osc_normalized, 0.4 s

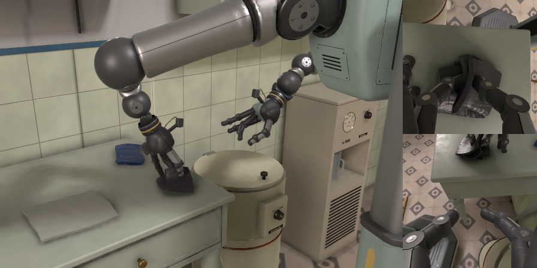R 403 141 951, -20 74 -65, 96 28 2, 28, tips 0 -24 145, 23 100 132, 0 22 147, -23 103 129. L 364 380 893, -11 -45 -89, -96 -18 21, 3, tips 0 10 144, 23 -78 146, 0 -10 147, -23 -77 145. Camera -634 701 1393, 87 -34 -34, -37 -93 0

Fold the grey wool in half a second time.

[0.000, 0.000, 0.000, 0.000, 0.000, 0.000, 0.55, 0.000, 0.000, 0.000, 0.000, 0.000, 0.000, 0.000, 0.000, 0.000, 0.000, 0.000, 0.000, -0.001, 0.006, 0.006, -0.005, 0.006, -0.008, 1.00, 0.000, 0.000, 0.000, 0.000, 0.000, 0.000, 0.000, 0.000, 0.000, 0.000, 0.000, 0.000]
